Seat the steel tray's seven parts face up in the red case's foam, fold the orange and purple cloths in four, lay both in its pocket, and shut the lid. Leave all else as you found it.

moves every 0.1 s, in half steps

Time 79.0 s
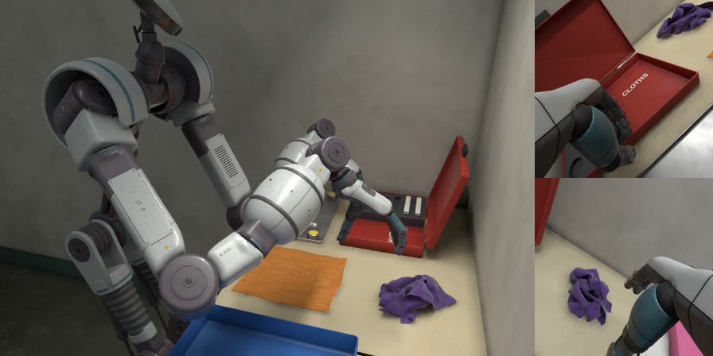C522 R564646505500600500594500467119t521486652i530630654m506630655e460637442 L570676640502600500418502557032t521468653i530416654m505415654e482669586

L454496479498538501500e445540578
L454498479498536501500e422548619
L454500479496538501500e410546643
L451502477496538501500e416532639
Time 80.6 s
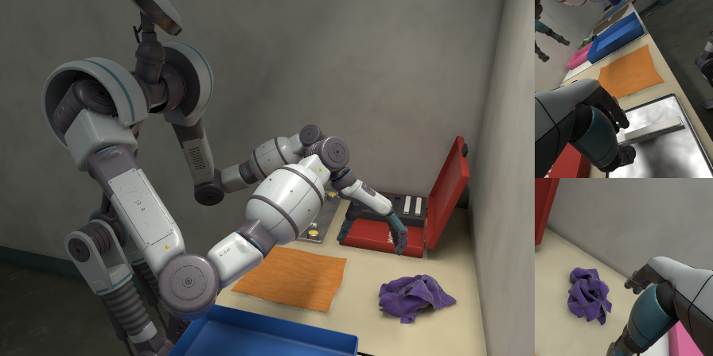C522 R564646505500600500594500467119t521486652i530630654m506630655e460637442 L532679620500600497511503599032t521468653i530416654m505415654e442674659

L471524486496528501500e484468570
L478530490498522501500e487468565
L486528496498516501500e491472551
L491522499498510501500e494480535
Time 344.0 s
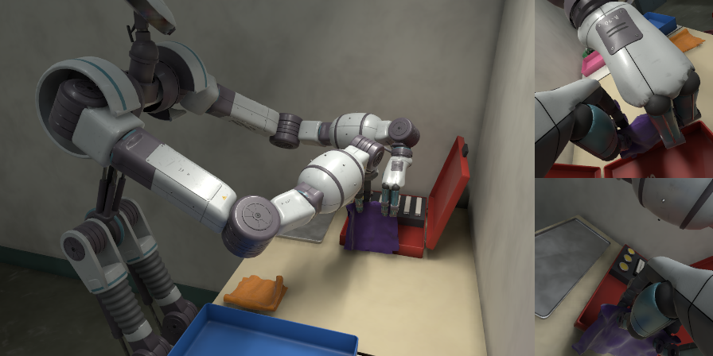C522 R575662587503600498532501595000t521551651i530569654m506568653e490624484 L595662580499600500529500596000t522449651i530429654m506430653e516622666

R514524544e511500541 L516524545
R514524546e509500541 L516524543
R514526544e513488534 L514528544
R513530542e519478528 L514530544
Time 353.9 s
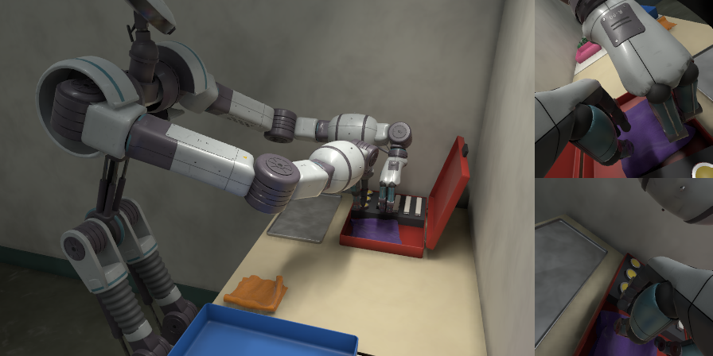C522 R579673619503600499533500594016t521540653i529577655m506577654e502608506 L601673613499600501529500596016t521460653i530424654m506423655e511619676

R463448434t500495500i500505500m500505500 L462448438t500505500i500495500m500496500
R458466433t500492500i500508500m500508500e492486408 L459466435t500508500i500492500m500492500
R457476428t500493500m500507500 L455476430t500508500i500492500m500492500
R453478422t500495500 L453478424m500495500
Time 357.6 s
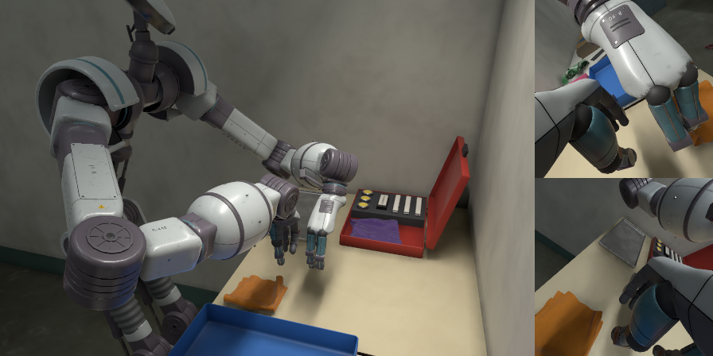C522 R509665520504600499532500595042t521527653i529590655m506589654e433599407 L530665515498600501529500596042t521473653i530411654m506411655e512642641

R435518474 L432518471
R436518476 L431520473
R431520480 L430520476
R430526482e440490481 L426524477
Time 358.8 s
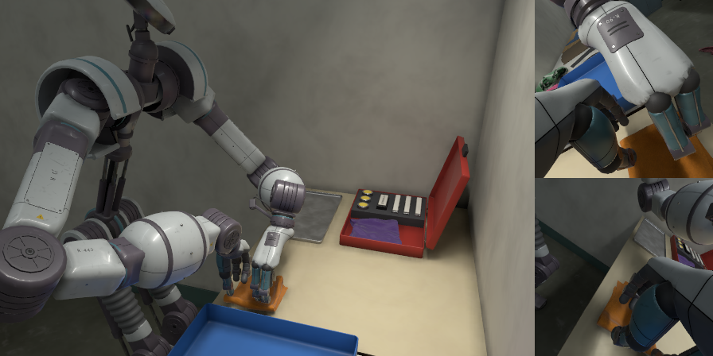C522 R477683511503600498532500595042t521527653i529590655m506589654e403600400 L497683505498600501530500595042t521473653i530411654m506411655e498656637

R497510499
hold
L500500500
hold
hold
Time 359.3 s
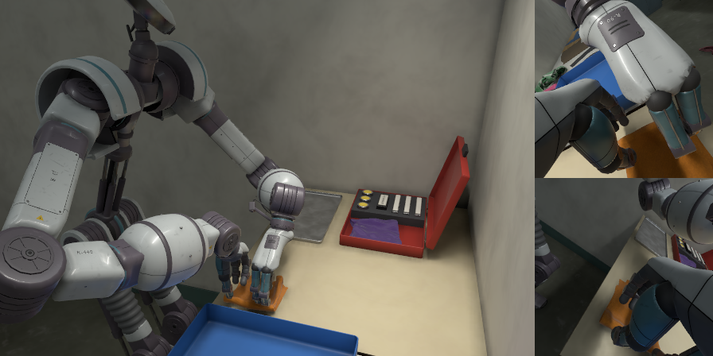C522 R477684511503600498532501595042t521527653i529590655m506589654e403600400 L497684505498600500530500595042t521473653i530411654m506411655e498656637

R500502500 L500502500
R501506502 L500506500
R501514502 L500514500
R501518502 L500518500
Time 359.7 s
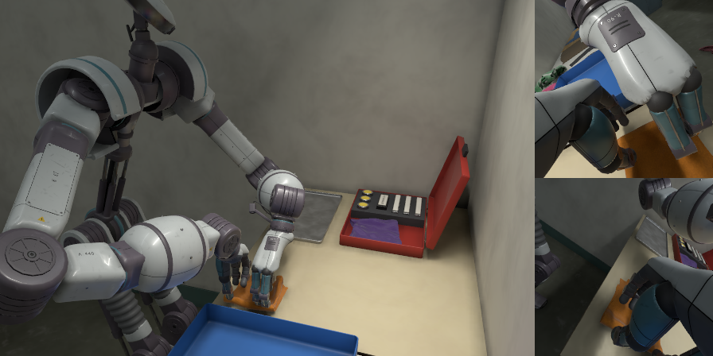C522 R477686511503600498532501595042t521527653i529590655m506589654e403601400 L497686505498600500530500595042t521473653i530411654m506411655e497656637

R501520502502500499500 L500522500502498499500
R503520503 L500522500
R503522503 L497522499
R501520502 L500520500
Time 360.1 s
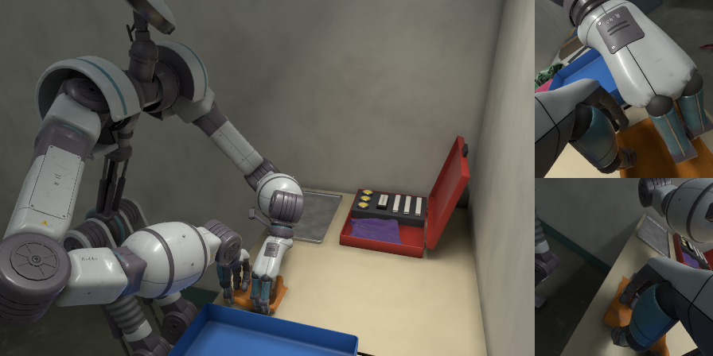C522 R477690512503600499532500595042t521527653i529590655m506589654e404603401 L496690505498600501529499596042t521473653i530411654m506411655e496658638

R499516503 L500514500
R500510500 L502510499
L500504500
hold
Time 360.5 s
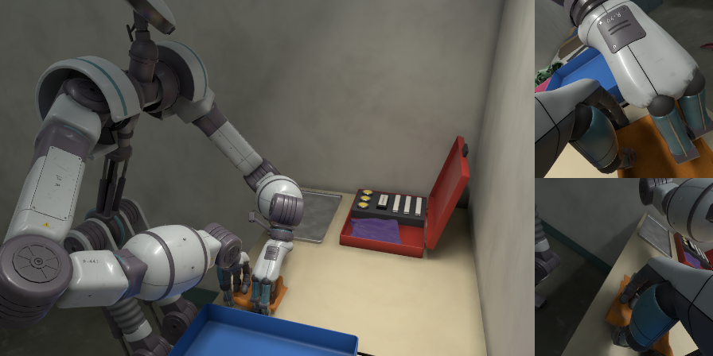C522 R477692512503600499532500595042t521527653i529590655m506589654e404604402 L497692505498600501529499596042t521473653i530411654m506411655e495658638

R500500500
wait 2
L500502500
R500502500 L500504500
R500506500 L500506500
R500506500 L500506500
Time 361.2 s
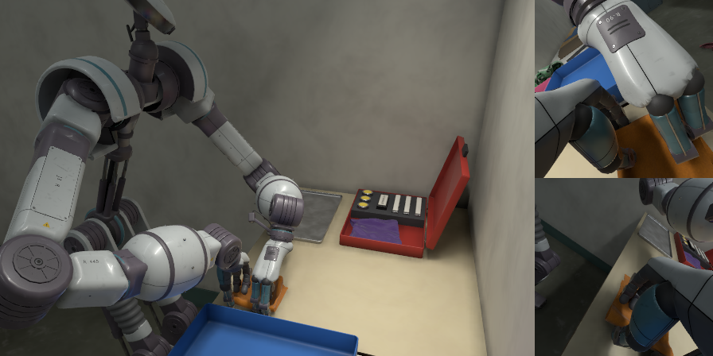C522 R477693512503600499532500595042t521527653i529590655m506589654e404605402 L497693505498600501529499596042t521473653i530411654m506411655e495658638

R500506500 L500506500
R500504500i500499500 L500506500
R500506500 L500506500t501500500
L500506500
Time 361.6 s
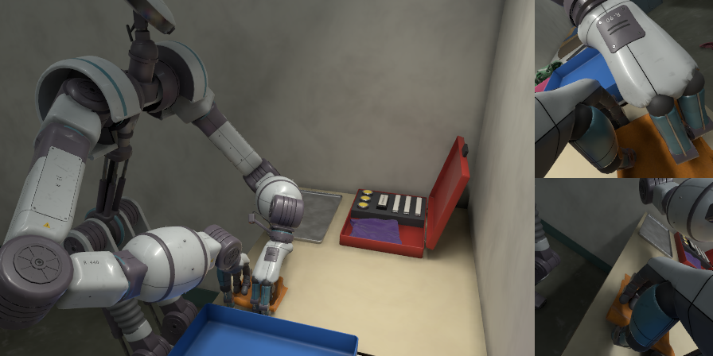C522 R477693512504600499532499595042t521527653i529589655m506589654e404605402 L497693505498600501529499596042t521473653i530411654m506411655e495658638

Rt500501500 Lt501499500
Rt501506499i500497499m500498499 Lt501495499i500503499m500502499
R499506498t500503500i500497500m500497500 Lt500499500i500501500m500502500
Rt500504500m500499500 Li500499500m500501500
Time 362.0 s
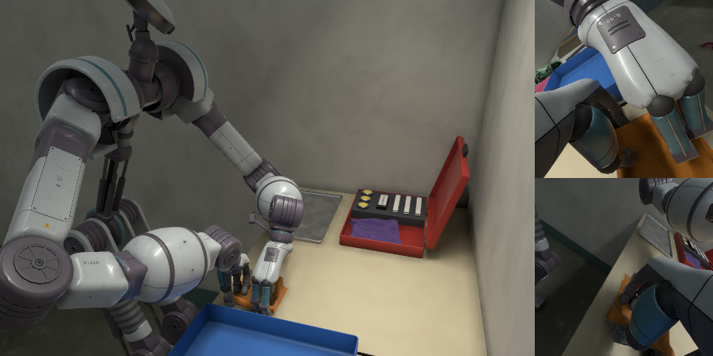C522 R477693512504600500532499595036t521531653i529587654m506587654e404605402 L497694505498600502529499596039t521472653i530412654m506412654e495658638

Rt501509498i500493499m500497499 Lt501494499i500502500m500501500
Rt501516497i500489498m500495499 Lt501487498i500508499m500504499
Rt501512497i500491498 Lt502482496i500511498m500505498
Rt500505499 Li500509498m500505499
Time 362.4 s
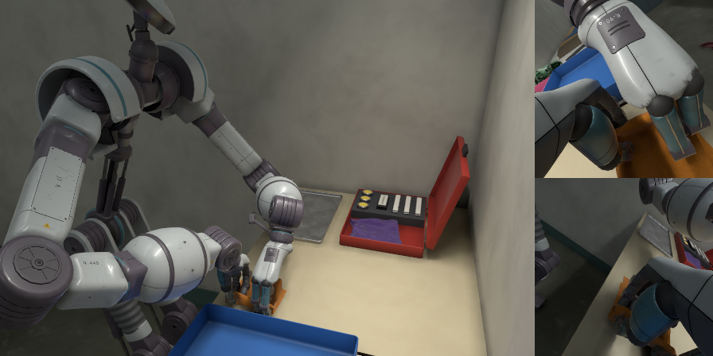C522 R477694512504600500532499595016t522544650i529578653m506582653e404605402 L497694505498600502529499596020t522459651i530420653m506416653e495658638

Rt500499501i500499501m500499501 L500504500t501490498i500507499m500505500
R500504500t499496502i500501501 L500504500t500496500i500503500
Rt499495502 L500504500t500501501i500501500
Rt500497501m500499501 Lt499503502i500499501
Rt500498501 L500506500t499504502m500501500
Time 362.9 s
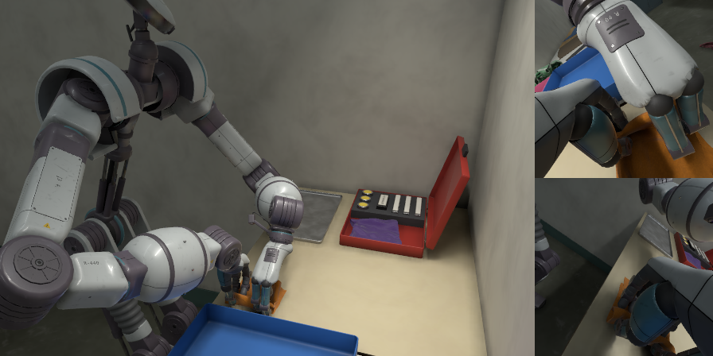C522 R477694512504600500532499595020t522539652i529578653m506580654e404605402 L496694505498600501529499596013t522455650i530423653m506420654e494658638

Rt500498500i500502501 Lt499505502i500498501
Lt499506502
Rt500497500i500503501m500502500 Lt499508502i500497501m500499501
Rt500496500i501504501m500503500 Lt499511502i500496501m500498501
Rt500496501i501505502 L503506501t499511502m500497501
Ri501506502 Lt499512502m500498500
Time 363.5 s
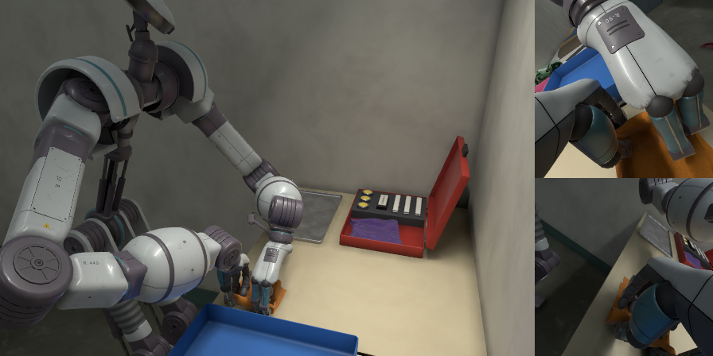C522 R477694512504600500532499595025t521534653i530578654m506581654e404605402 L496694504498600501529499596020t522459652i530418655m506418655e495658638

Rm500502501 L503506501t500511502i500499500
Rt500502500i500502501 Li500501500m500501500
Rt501506499i500499500m500499500 L501506502t500508502
Rt501510498i500496499m500497499 L501506502
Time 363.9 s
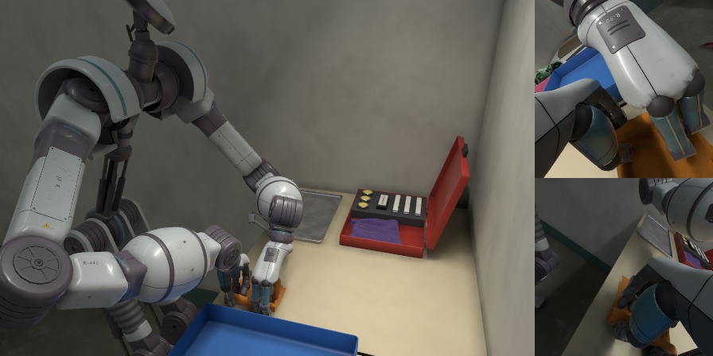C522 R477693512504600500532499595025t521535653i530579654m506582654e404605402 L496694504498600501529499596027t521465653i530419655m506418655e495658638

R500504500
R499504498t501511497i500494498m500497499 Lt500499501i500502500m500502500
R499504498t501510497i500494498m500497499 Lt500497499i500503499
Rt500507498i500495499 L501506502t500499500i500501500
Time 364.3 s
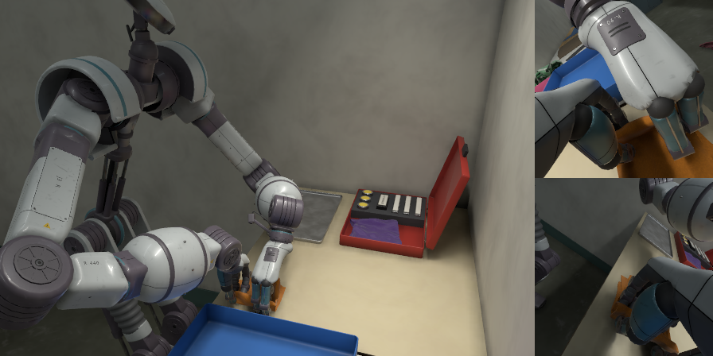C522 R477694512503600499532499595009t523546650i530573652m506579653e404605402 L496693505498600502529499596025t521465653i530420654m506420655e495658638

R500504500t500502500i500498500m500498500 L500506500t500498500i500501500
Rt499498501i500500501 Lt501492499i500504499m500502499
R500504500t499496502i500501501m500500501 Lt500499500i500500501m500501500
R499506498t499496502i500502501 Li500499500m500499500
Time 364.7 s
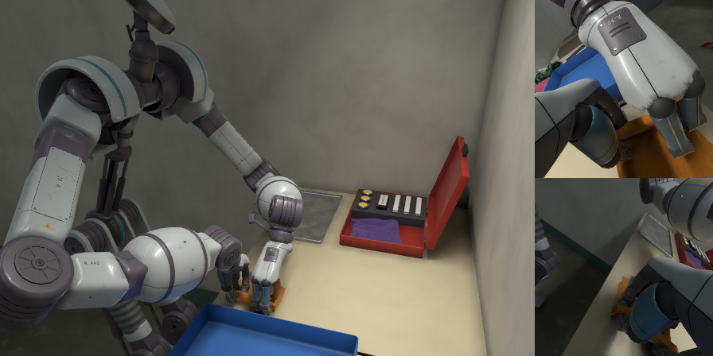C522 R477694512504600499532500595007t522547651i530571652m506577653e404605402 L496694505498600502529499596019t522461653i530423654m506421654e495658638

Rt499496501i500503501 Lm500499501
Rt500497501m500500501 Li500501500
Rt500496501i500504502 Lt500495499i500505499m500503499
Rt500495501i500506502 Lt501489498i500509498m500505498
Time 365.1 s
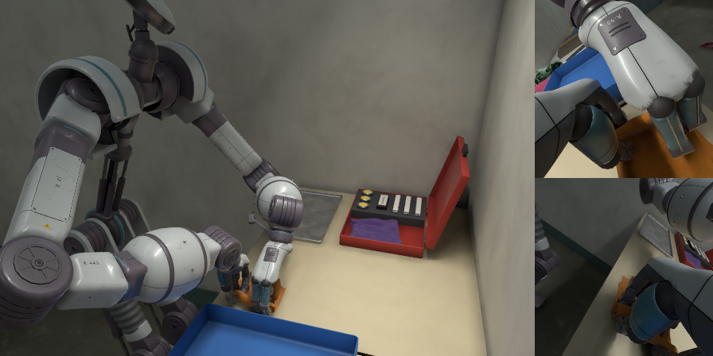C522 R477694512504600499532499595011t522543652i530572653m506577653e404605402 L496694505498600501529499596020t522462652i530423654m506421655e495658638

R500504500t500495501m500501501 Lt501485496i500511497m500506498
Rt500498501i500504502m500499501 L500506500t501487496
Rt500501500i500503501m500501501 Lt501491497i500506498m500504499
Rt500506499i500500501m499500500 Lt501495499
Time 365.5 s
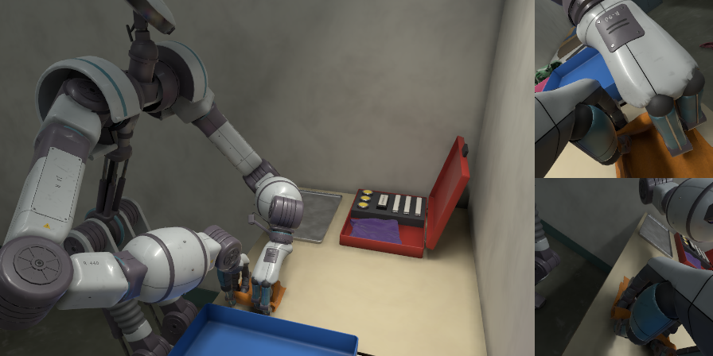C522 R477693512504600499532499595016t521539653i530573654m506577654e404605402 L496694505498600501529499596002t522451650i530431652m506426653e494658638

Rt501510497i500497499m500498499 L502504499t500497500i499503500
Rt501507498i500498499 L502506499t500499500i499502500m500501500
Rt500502500m500499500 Lt500501501i500501500m500500501
Rt500498501i500502501m500501501 Lt500503501i500501500
Lt500504502i500500501
Rt500503499i500499500m500499500 Li500499500
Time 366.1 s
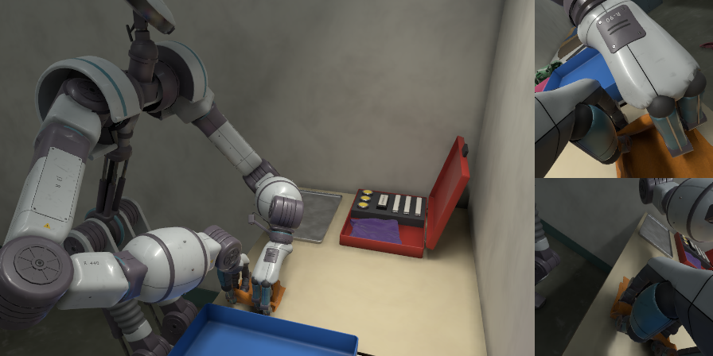C522 R477694512504600499532499595008t522545652i530571653m506576654e404605402 L496694504498600501529499596003t522451651i530430654m506427654e494658638

R501506497t500508498i500496499m500497500 Lt499505502i500498501m500499501
Rt501512496i500493498m500496499 Li500499501
Rt501511497i500493498m500496499 Lt500501501i500503500m500501500
L501506502t500497499i500506498m500503499
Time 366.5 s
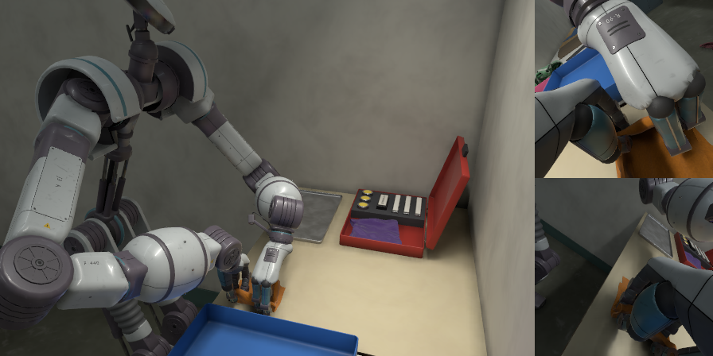C522 R477694512504600499532499595002t522549651i530570653m506573653e404605402 L496694504498600501529499596004t522452651i530428655m506426654e494658638

hold
Rt502510497i500492498m500497499 Lt500494498i500507498m500504499
Rt502511496 Lt501492498i500508498
Rm500497499 Lt501489497i500509497m500504498
Ri499492497m500497499 Li499510496
Lt501488496m501504498
R499504498
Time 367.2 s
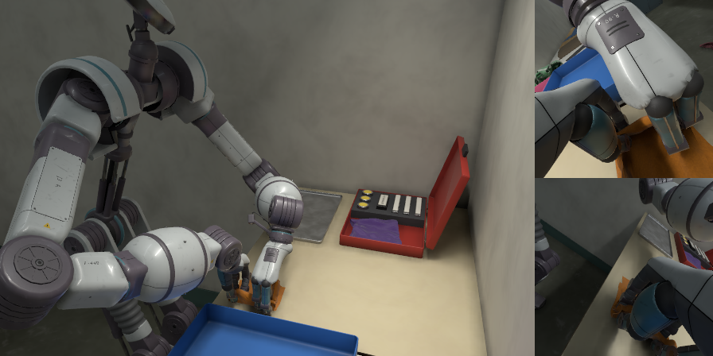C522 R477694512504600499532499595000t521550651i530569653m506571653e404605402 L496694505498600501529499596000t522451651i529431654m506430653e494658638

hold
R500506500
R500506500 L502504499
hold
L502506499
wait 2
R499502498 L503502501
R499498498 L503498501
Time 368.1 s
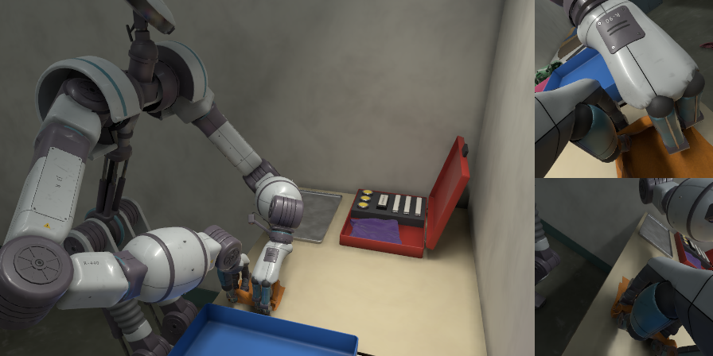C522 R477693512503600499532500595000t521550651i529569653m505571653e404605402 L496694505498600501529499596000t522450651i529431654m506430653e495658638

R500490500 L503490501
R501480502 L501480502498500501500
R503470501498502501500 L501470504
R503464501 L502464506
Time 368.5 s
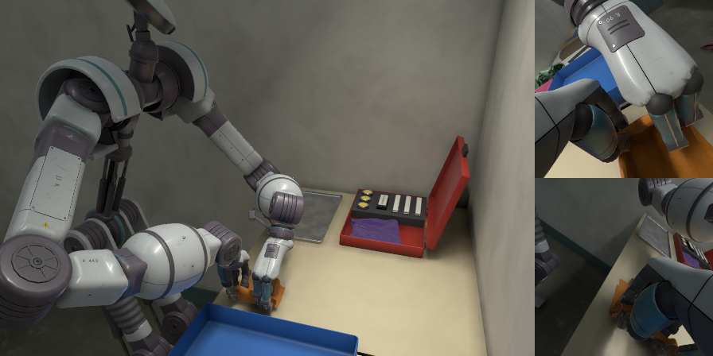C522 R477690512503600499533500595000t521550651i529569653m505571653e404604401 L497690505498600500529500596000t522450651i529431654m506430653e495658638

R503462503 L504462507
R504464505 L507462508
R507464508 L507462510
R510462512 L510462512
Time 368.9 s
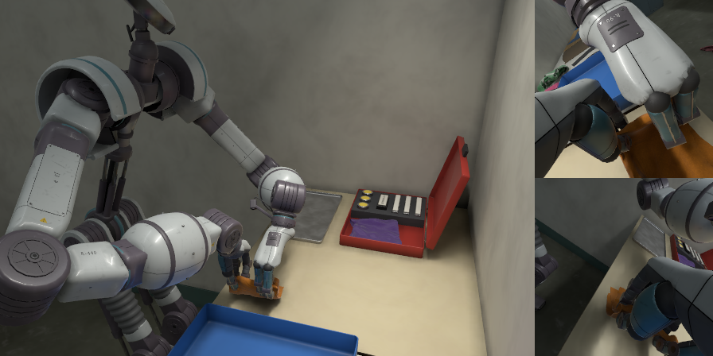C522 R478682513503600498533501594000t521550651i529569653m505571653e405602401 L498682507498600500529500596000t522450651i529431654m506430653e498655639

R514462512 L512464513
R515466514 L514464512
R515468516 L515466514500500500500
R517468516 L517466516
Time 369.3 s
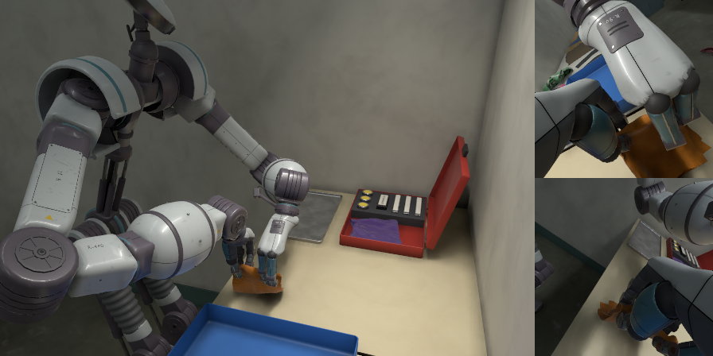C522 R481675516503600498533501594000t521550651i529569653m506571653e408601401 L501675509498600500529500596000t522450651i529431654m506430653e501652641

R517468516 L517468516
R517470516 L517470516
R519472515 L517472516
R522472516e533494504 L520472517
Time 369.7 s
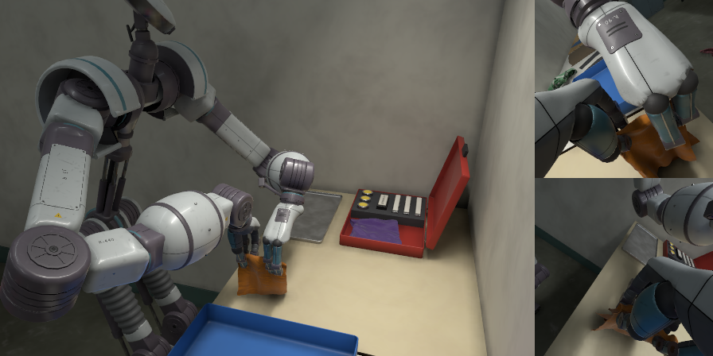C522 R485669519503600498533500594000t521550651i529569653m506571653e414601402 L504669512498600500529500596000t522450651i529431654m506430653e504649643

R522474518499500498500e533494504 L524474518499500498500
R522474518 L525474519
R525474519499500498500 L525474519
R527476519499500498500 L525474519499500498500
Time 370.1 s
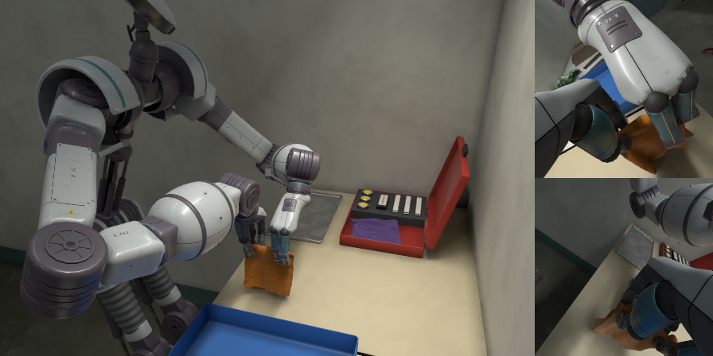C522 R489663523504600498533500594000t521550651i529569653m506571653e421600403 L509663516499600500529501596000t522450651i529431654m506430653e506646646

R527478519499500498500 L527478519
R527480519499500498500 L527480519501500497500
R524482516 L524482518
R521486512499500496500 L521486514499500498500
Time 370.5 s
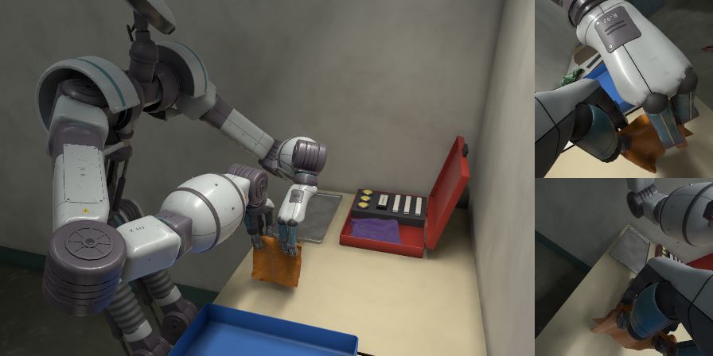C522 R495659526505600498533501594000t521550651i529569653m506571653e427600406 L514659520501600500529500596000t522450651i529431654m506430653e509642648

R513492508 L516492510
R509496508 L508496506
hold
hold
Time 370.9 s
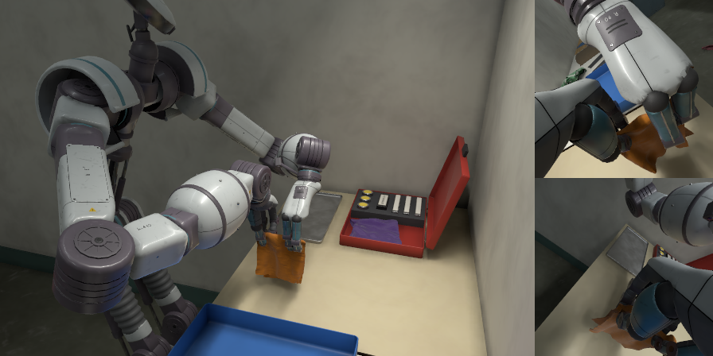C522 R497658528507600497533501594000t521550651i529569653m506571653e430600407 L517658521501600499529500596000t522450651i529431654m506430653e509641650

hold
hold
hold
hold
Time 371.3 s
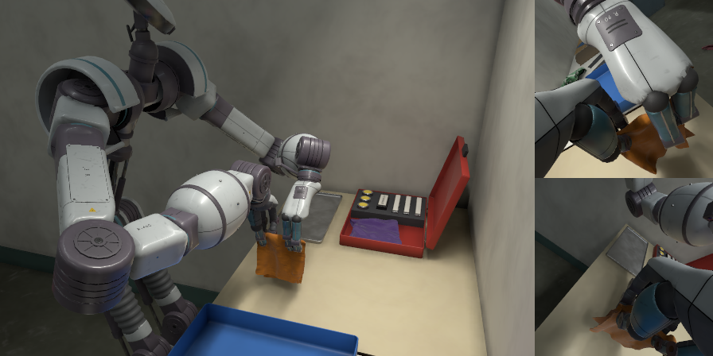C522 R497658528507600497533500594000t521550651i529569653m506571653e430601406 L517658521501600499529500596000t522450651i529431654m506430653e509641650

hold
hold
hold
hold
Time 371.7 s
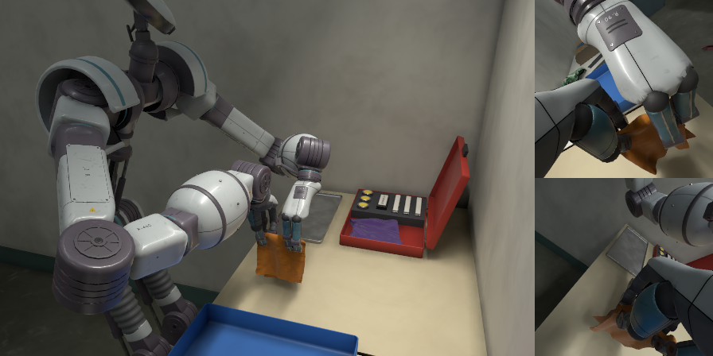C522 R497658528507600497533500594000t521550651i529569653m506571653e430601407 L517658521501600499529500596000t522450651i529431654m506430653e509641650

hold
hold
hold
hold
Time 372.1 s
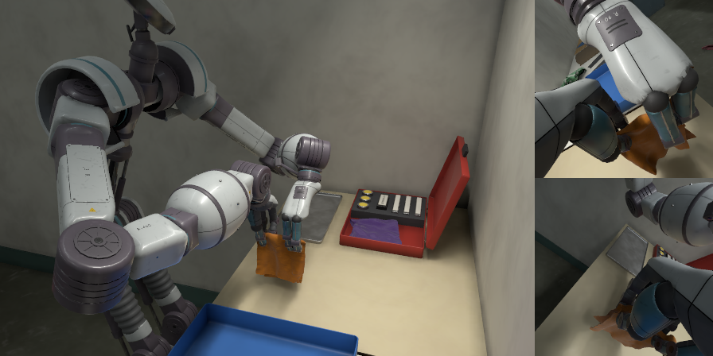C522 R497658528507600497533500594000t521550651i529569653m506571653e430601407 L517658521501600499529500596000t522450651i529431654m506430653e509641650

hold
hold
hold
R505498503 L505498503
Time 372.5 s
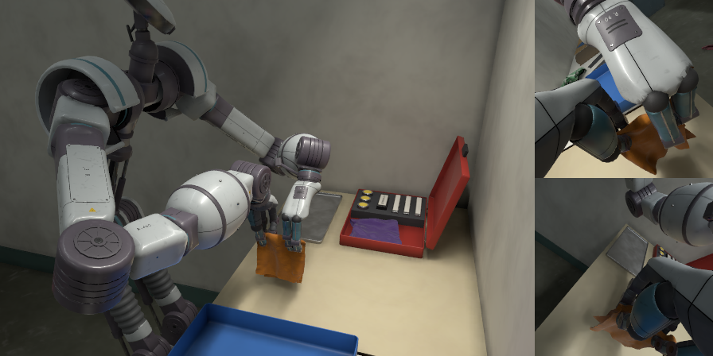C522 R497658528507600497533500594000t521550651i529569653m506571653e430601406 L517658521501600499529500596000t522450651i529431654m506430653e509641650

R511498507 L511498507499500498500
R519496513 L519496515
R527496519 L527496521
R536492529 L537492526
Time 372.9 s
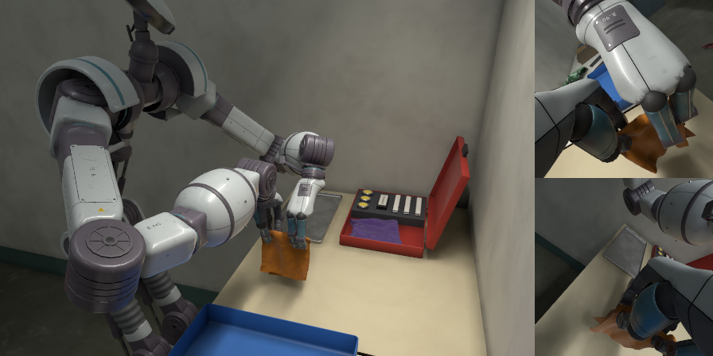C522 R501657531507600497533500594000t521550651i529569653m506571653e434601408 L521657524502600499529500596000t522450651i529431654m506430653e509640652

R544492533499500498500 L546492532
R549490535e557502528 L549490535499500498500
R549490535e557500528 L549490535
R549490537499500498500e555500529 L549490535
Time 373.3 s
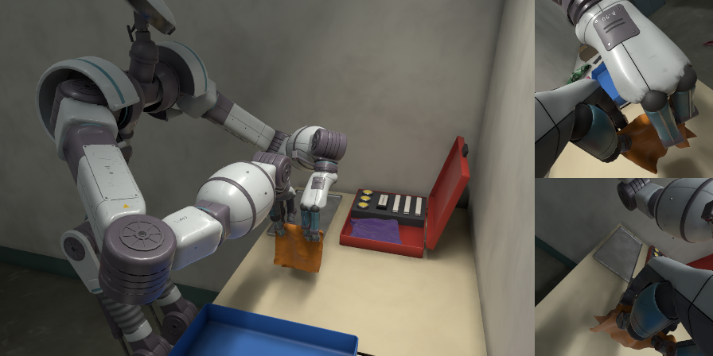C522 R511655538507600497533501594000t521550651i529569653m506571653e445602414 L531655531503600499529501596000t522450651i529431654m506430653e510637657

R547492538 L549490535501500497500
R549490537 L549490537
R547492536501500497500 L549492537499500498500
R547494538 L547494538
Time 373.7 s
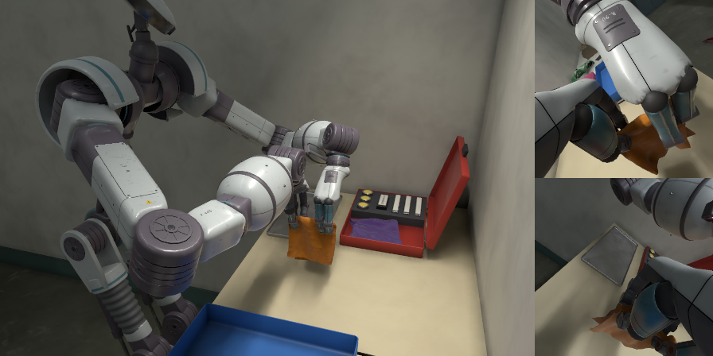C522 R521653545508600497533500594000t521550651i529569653m506571653e456603421 L541653538504600498529500596000t522450651i529431654m506430653e511633662

R547492538499500496500 L547492538499500498500
R547492538 L547492538
R547494538 L547494538501500497500
R547496538501500497500 L547496538
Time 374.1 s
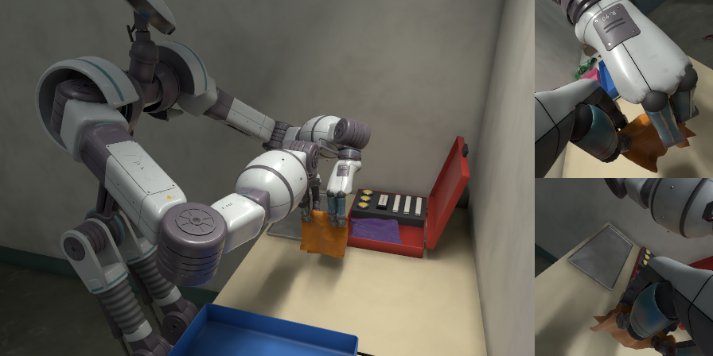C522 R530652553509600496533500594000t521550651i529569653m506571653e465604429 L550652546505600499529500596000t522450651i529431654m506430653e511630666

R548494540e541496538 L547496538499500498500
R545496538499500496500 L547496538499500496500
R546496540 L546496540
R544500541 L546498540
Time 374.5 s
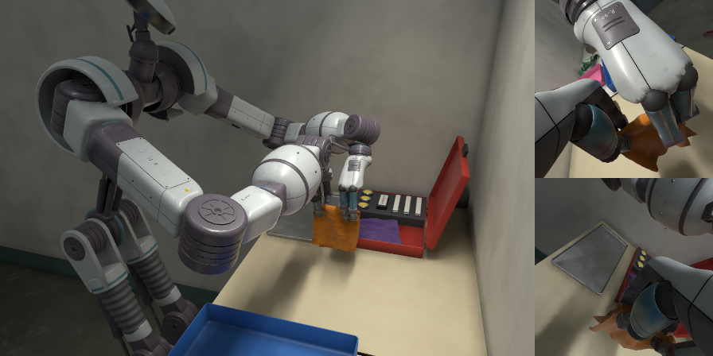C522 R540651560510599496533500594000t521550651i529569653m506571653e474603437 L560651554507600498529500596000t522450651i529431654m506430653e511627669

R546498540501500497500 L546498540499500498500
R545500538 L546500540
R545500538499500496500 L546500540
R546498540 L546500540499500498500
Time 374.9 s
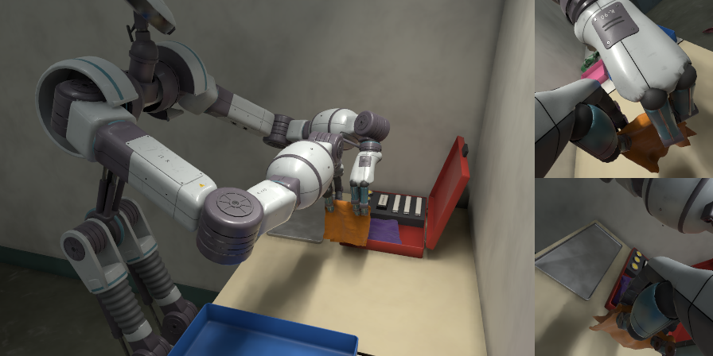C522 R549651568512599496533500595000t521550651i529569653m506571653e481603446 L569651561507600498530500596000t522450651i529431654m506430653e511624672

R545498543e535492546 L546500540
R545500543501500497500e533494544 L545502543501500496500
R545500543501500496500 L544500541
R546500540 L544498541
